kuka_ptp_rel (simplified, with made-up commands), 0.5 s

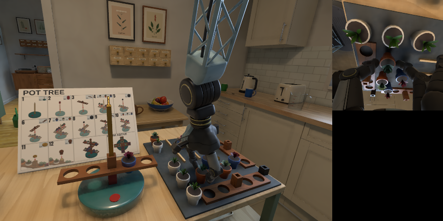R joints -30 43 -29 123 21 22 -2, 579 -5 53, 0 -21 -98, 99 -16 4, 44, tips 0 -35 176, 30 124 157, 0 32 178, -30 124 157. Torso joints 616. Camera 285 389 399, 75 -59 -29, -60 -80 5

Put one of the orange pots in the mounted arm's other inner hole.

PTP_REL {A1 -0.58, A2 -0.58, A3 -0.55, A4 0.01, A5 -0.30, A6 0.67, A7 0.31}
GRIP(23.8)
SET_thumb({thumb_x 0.0, thumb_y 6.3, thumb_z -2.2})
SET_index({index_x 0.0, index_y -6.1, index_z 5.1})
SET_middle({middle_x 0.0, middle_y -11.0, middle_z -3.5})
SET_ring({ring_x 0.0, ring_y -5.9, ring_z 4.9})
